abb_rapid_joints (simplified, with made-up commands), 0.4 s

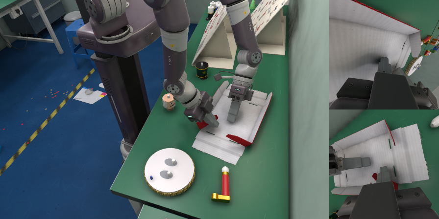R joints 15 40 50 95 -31 -37 22, 437 -219 31, 51 19 -84, -5 -97 -24, 0. L joints -26 82 -1 71 -103 -35 136, 483 -158 15, -1 -62 -79, -1 -79 62, 0. Torso joints 782. Base. Camera 602 -740 661, -40 58 -71, 87 48 -11
T_ROB_R: MoveAbsJ [15.2,40.2,50.0,94.7,-31.2,-37.2,21.9], v10, fine, tool0;
T_ROB_R: g_MoveTo 0.0;
T_ROB_L: MoveAbsJ [-26.2,82.4,-0.8,71.2,-102.8,-35.1,136.3], v10, fine, tool0;
T_ROB_L: g_MoveTo 0.0;
Set_torso [782.1];
Set_base [0.0,0.0,0.0];

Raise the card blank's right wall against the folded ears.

T_ROB_R: MoveAbsJ [20.4,40.0,51.5,89.5,-22.8,-35.6,6.3], v200, fine, tool0;
T_ROB_R: g_MoveTo 0.2;
T_ROB_L: MoveAbsJ [-26.4,83.6,-1.0,70.1,-103.5,-34.5,137.2], v20, fine, tool0;
Set_base [-0.2,0.1,0.0];
